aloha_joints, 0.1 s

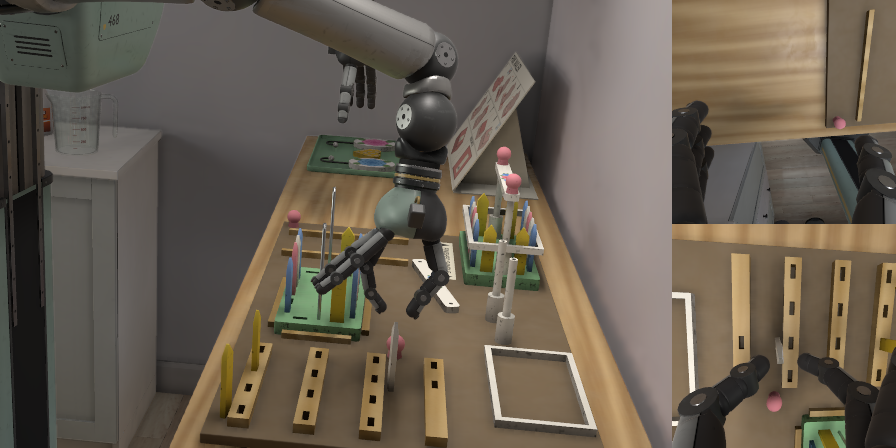R joints 99 18 -126 63 -76 12 -62, 640 -282 136, -2 -28 -96, -96 -27 10, 25, tips 0 -22 145, 23 99 132, 0 20 147, -23 103 129. L joints 144 74 -145 121 -82 9 -139, 407 426 228, 0 0 -100, 0 -100 0, 126, tips 0 76 145, 23 -74 147, 0 -74 147, -23 -74 147. Torso joints 804. Base. Camera 817 -1439 631, -21 92 -32, 97 24 7
[2.509, 1.294, -2.527, 2.104, -1.423, 0.163, -2.433, 1.00, 0.000, 0.076, 0.145, 0.023, -0.074, 0.147, 0.000, -0.074, 0.147, -0.023, -0.074, 0.147, 1.735, 0.314, -2.203, 1.107, -1.334, 0.206, -1.086, 0.20, 0.000, -0.022, 0.145, 0.023, 0.099, 0.132, 0.000, 0.020, 0.147, -0.023, 0.103, 0.129, 0.804, 0.000, 0.000, 0.000]

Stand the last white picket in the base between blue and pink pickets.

[2.508, 1.293, -2.527, 2.103, -1.422, 0.164, -2.434, 1.00, 0.000, 0.076, 0.145, 0.023, -0.074, 0.147, 0.000, -0.074, 0.147, -0.023, -0.074, 0.147, 1.729, 0.311, -2.204, 1.102, -1.332, 0.205, -1.084, 0.18, 0.000, -0.020, 0.145, 0.023, 0.102, 0.129, 0.000, 0.018, 0.147, -0.023, 0.103, 0.129, 0.804, 0.000, 0.000, 0.000]
